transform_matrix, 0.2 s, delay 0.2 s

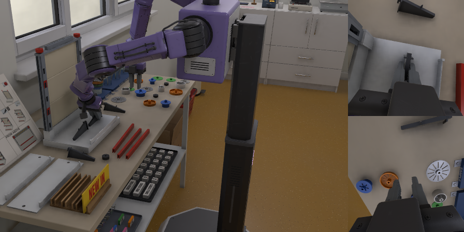R 444 -260 863, 1 0 -100, 100 0 1, 27. L 519 24 809, -1 -54 -84, -100 1 0, 11. Base. Camera -199 1437 1521, 23 -88 -41, -96 -27 3
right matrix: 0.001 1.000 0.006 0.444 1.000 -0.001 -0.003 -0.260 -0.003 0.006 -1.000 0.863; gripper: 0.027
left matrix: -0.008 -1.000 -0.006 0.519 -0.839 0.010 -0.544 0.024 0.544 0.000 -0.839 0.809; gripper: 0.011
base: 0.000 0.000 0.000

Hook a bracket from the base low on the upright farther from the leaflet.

right matrix: 0.000 1.000 0.006 0.444 1.000 0.000 -0.003 -0.260 -0.003 0.006 -1.000 0.863
left matrix: -0.007 -1.000 -0.004 0.520 -0.838 0.008 -0.546 0.024 0.546 0.000 -0.838 0.844; gripper: 0.000
